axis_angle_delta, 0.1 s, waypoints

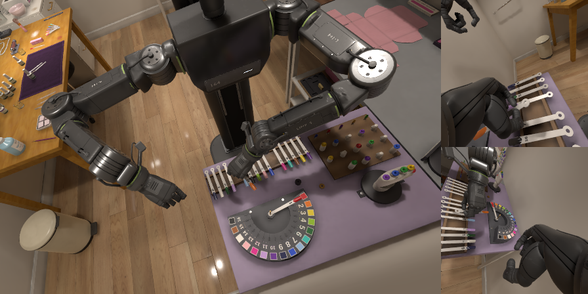R 425 -293 214, 0 0 -100, 67 74 0, 10, tips 15 23 91, 15 56 91, 5 37 62, -8 34 55, -18 32 50. L 359 -97 76, -16 -4 -99, -33 94 1, 0, tips 14 -29 90, 15 -47 91, 6 -37 59, -8 -34 52, -18 -33 47. Base. Camera 684 -107 809, -51 -2 -86, 30 93 -20

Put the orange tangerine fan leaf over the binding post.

right position: 0.0 0.0 0.0; rotation: 0.29 -0.94 -0.20 0.4; gripper: 1.0; thumb: 0.0 0.0 0.0; index: 0.0 0.0 0.0; middle: -0.1 0.0 0.0; ring: 0.0 0.0 0.0; little: 0.0 0.0 0.0
left position: 6.2 2.4 0.0; rotation: 0.03 -0.02 1.00 24.1; gripper: 0.1; thumb: 0.0 -0.2 -0.1; index: 0.0 0.1 -0.1; middle: 0.0 0.0 0.0; ring: 0.0 0.0 0.0; little: 0.0 0.0 0.1
base: 0.0 0.0 0.0
